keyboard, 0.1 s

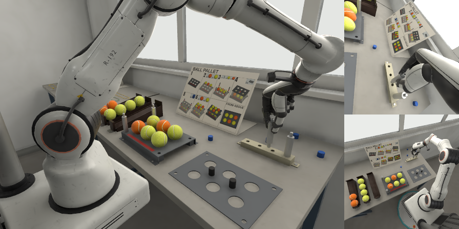R 343 312 641, 0 100 0, -4 0 100, 5, tips 21 47 176, 22 84 177, 10 62 94, -14 58 83, -30 58 75. Base. Camera 436, -2 37 93, 100 4 0

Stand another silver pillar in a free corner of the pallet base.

> a21 r4 w8 x5 middle 0 0 -1 little 0 0 -1
